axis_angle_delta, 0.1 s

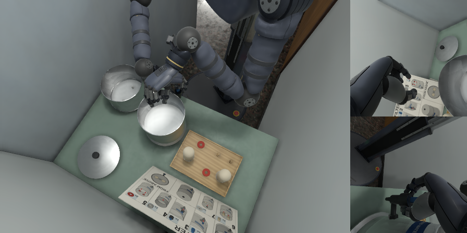R 336 106 121, 0 44 -90, -100 -1 0, 27, tips 14 25 124, 23 68 125, 7 67 125, -10 43 56, -22 42 51. L 460 219 357, 26 45 -85, -97 12 -23, 16, tips 15 -25 124, 15 -69 126, 6 -43 74, -10 -40 66, -22 -39 59. Base. Camera 508 519 995, -11 -33 -94, -88 46 -6

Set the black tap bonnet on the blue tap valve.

right position: -0.2 0.0 0.0; rotation: 0.01 -0.02 -1.00 14.1; gripper: 1.2; thumb: 0.2 1.9 -0.5; index: -0.1 -1.0 -0.3; middle: -0.1 -0.9 -0.3; ring: 0.0 0.0 0.0; little: 0.0 0.0 0.0
left position: 0.0 0.0 0.0; thumb: 0.0 0.1 0.0; index: 0.0 0.0 0.0; middle: 0.0 0.0 0.0; ring: 0.0 0.0 0.0; little: 0.0 0.0 0.0
base: 0.0 0.0 0.0
